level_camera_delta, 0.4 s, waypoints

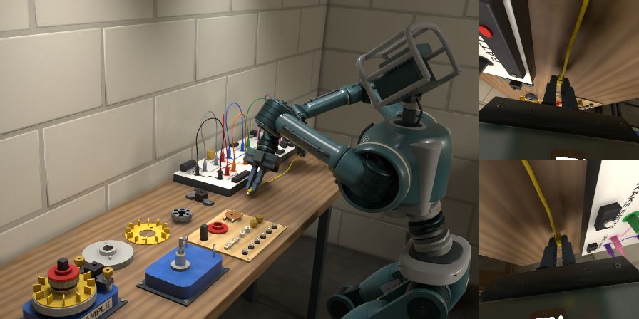R 276 662 1949, 23 83 51, -87 -5 49, 11. L 78 669 1593, -32 82 -48, 88 6 -48, 11. Base. Camera 1523, 2 34 94, 100 -6 0

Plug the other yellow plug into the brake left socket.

R502481501483505531489 L504481506535496502489 B500500500
